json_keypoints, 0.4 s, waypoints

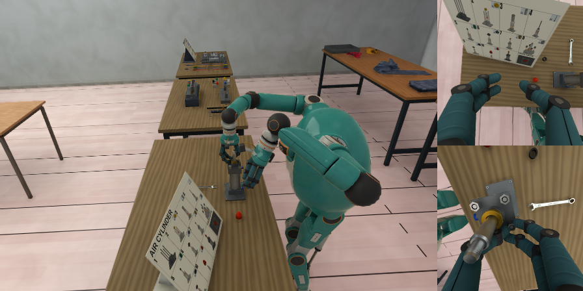R 434 69 185, 0 -1 -100, 100 2 0, 0, tips 0 -9 144, 12 13 147, -12 -4 141. L 332 422 336, 42 8 -91, 16 -99 -2, 30, tips 0 24 146, 12 -23 147, -12 -23 147. Base. Camera 286 1203 940, 15 -85 -51, -99 -15 -3
{"right": {"points": [433.8, 69.8, 305.2, 424.0, 68.4, 185.2, 444.0, 68.7, 185.2], "thumb": [0.0, -9.1, 144.5], "index": [11.5, 12.7, 147.5], "middle": [-11.5, -4.3, 141.2]}, "left": {"points": [282.0, 411.9, 444.8, 336.0, 397.1, 335.7, 327.8, 446.6, 336.5], "thumb": [0.0, 24.2, 145.6], "index": [11.5, -23.2, 146.6], "middle": [-11.5, -23.0, 146.6]}, "base": [0.0, 0.0, 0.000]}

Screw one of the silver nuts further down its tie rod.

{"right": {"points": [434.0, 70.0, 306.5, 420.9, 68.4, 186.5, 447.3, 68.9, 186.5], "thumb": [0.0, -15.3, 143.9], "index": [11.5, 17.6, 146.8], "middle": [-11.5, 1.7, 141.2]}, "left": {"points": [281.8, 411.6, 444.5, 336.1, 397.0, 335.6, 327.9, 446.3, 336.4], "thumb": [0.0, 24.8, 145.8], "index": [11.5, -23.3, 146.5], "middle": [-11.5, -22.7, 146.7]}, "base": [0.1, 0.0, 0.000]}
